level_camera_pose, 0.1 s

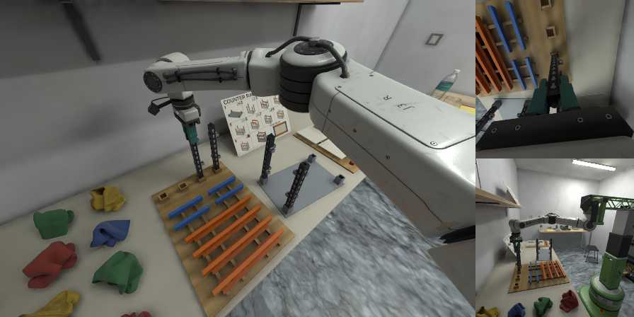R -168 350 484, 0 100 0, -62 0 79, 23. Base. Head -37 43. Camera 595, 0 68 73, 100 0 0
R458587371500600500438500579023 B500500500 E500500

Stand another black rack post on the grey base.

R458580371500600500438500579000 E500499
